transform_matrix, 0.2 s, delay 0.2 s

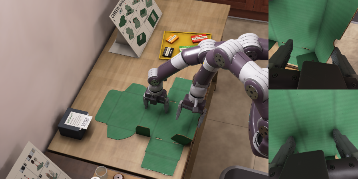R 584 -47 15, 0 0 -100, 100 0 0, 93. L 404 28 78, 15 27 -95, -99 3 -15, 94. Base. Camera 189 1063 1489, 27 -61 -75, -94 -33 -7
right matrix: 0.002 1.000 0.001 0.584 1.000 -0.002 0.000 -0.047 0.000 0.001 -1.000 0.015; gripper: 0.093
left matrix: 0.006 -0.989 0.149 0.404 -0.963 0.035 0.266 0.028 -0.268 -0.145 -0.952 0.078; gripper: 0.094
base: 0.000 0.000 0.000

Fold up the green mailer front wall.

right matrix: -0.003 1.000 -0.009 0.580 1.000 0.003 -0.001 -0.047 -0.001 -0.009 -1.000 0.005; gripper: 0.094
left matrix: 0.006 -0.947 0.322 0.437 -0.954 0.091 0.287 0.023 -0.301 -0.309 -0.902 0.085
